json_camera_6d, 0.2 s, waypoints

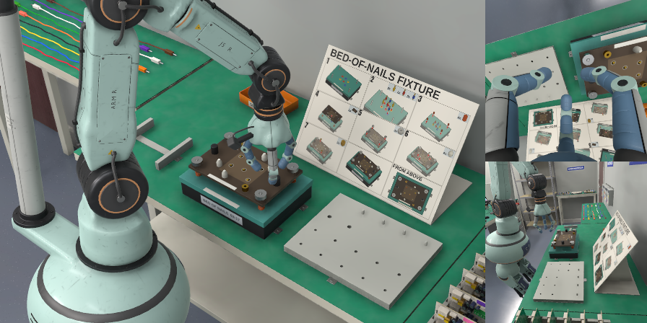R 60 16 1634, 5 77 64, -9 -64 77, 45, tips 0 -31 147, 26 16 147, -26 15 147. Base. Camera 2081, -5 -77 -64
{"arm": {"position": [0.060, 0.016, 1.634], "rotation": [-0.995, 0.098, -0.033, -0.089, -0.636, 0.767], "gripper": 0.045, "thumb": [0.000, -0.031, 0.147], "index": [0.026, 0.016, 0.147], "middle": [-0.026, 0.015, 0.147]}, "base": [0.000, 0.000, 0.000]}

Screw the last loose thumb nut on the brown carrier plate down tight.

{"arm": {"position": [0.023, -0.038, 1.727], "rotation": [-0.995, 0.098, -0.031, -0.087, -0.635, 0.768], "gripper": 0.034, "thumb": [0.000, -0.024, 0.146], "index": [0.019, 0.011, 0.145], "middle": [-0.020, 0.011, 0.146]}, "base": [-0.001, 0.000, 0.000]}
